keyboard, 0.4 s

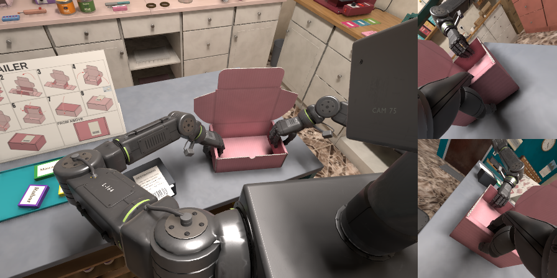R 280 630 545, -8 100 -1, -100 -8 -4, 9, tips 13 28 104, 18 49 105, 4 50 105, -11 52 103, -23 53 92. L 52 667 517, 5 100 5, -97 6 -22, 9, tips 13 -28 104, 18 -49 105, 3 -51 104, -11 -52 102, -24 -56 91. Base. Camera 685, 4 75 66, 100 -5 0

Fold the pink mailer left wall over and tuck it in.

R> d3 r44 e1 z24 thumb 0 -14 0 index 0 16 0 middle 0 13 0 ring 0 11 0 little 0 13 0 L> r56 z26 thumb 0 15 1 index 0 -16 0 middle 0 -14 0 ring 0 -12 0 little 1 -12 0
